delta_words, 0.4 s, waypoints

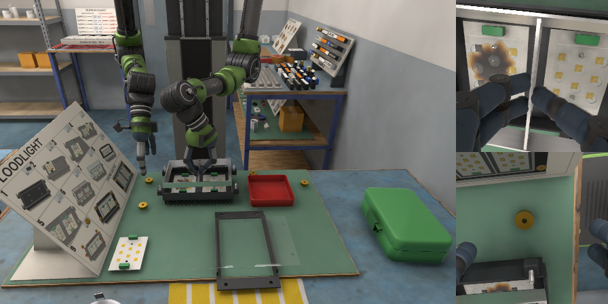R -253 492 796, 0 100 2, -5 -2 100, 97, tips 0 -58 146, 12 56 147, -12 57 147. L -83 494 747, -10 99 -2, 99 10 3, 0, tips 0 7 144, 12 -7 146, -12 -8 146. Base. Camera 1347, 1 50 87, 100 -1 0

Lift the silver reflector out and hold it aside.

R right 59 up 13 near 28 open 1t500500500i500500500m500500500 L right 69 up 31 away 5 tipaway 1 ccw 1 tipright 1 open 1t500486493i500511495m500511495 B500500500
